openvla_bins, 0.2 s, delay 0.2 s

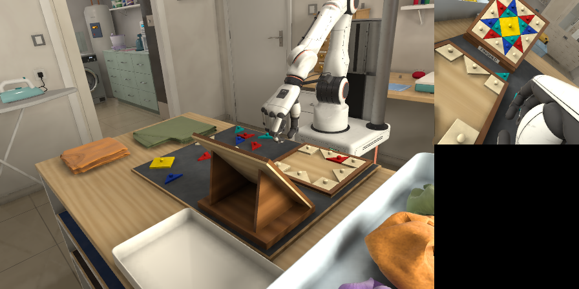R 243 -14 1100, 11 91 40, -74 34 -57, 11, tips 25 43 155, 25 90 157, 9 62 105, -14 57 94, -31 55 85. Base. Camera 510, -10 -91 -40

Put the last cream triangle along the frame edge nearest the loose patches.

110 126 138 126 116 124 21 128 128 128 128 128 128 128 128 128 128 128 128 128 128 128 128 128 128
